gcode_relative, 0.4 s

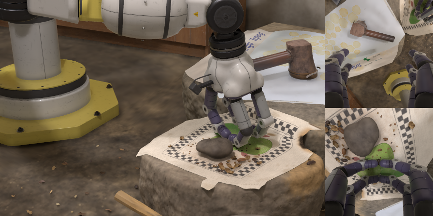R 962 -41 207, 5 16 -99, -95 31 0, 4, tips 29 -15 210, 29 15 210, -29 10 212, -29 -11 212. L 751 273 499, 0 0 -100, -15 -99 0, 202, tips 29 117 235, 29 -117 235, -29 -117 235, -29 117 235. Camera 1685 -1052 813, -65 66 -39, 72 69 -3

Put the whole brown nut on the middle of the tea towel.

T1 G91 G1 X0.0 Y0.0 Z0.0 A0.0 B0.0 C0.0 S8.4
T1 M100 (thumb) 0.0 -6.7 1.5
T1 M100 (index) 0.0 7.7 2.1
T1 M100 (middle) 0.0 10.1 3.9
T1 M100 (ring) 0.0 -9.0 3.2
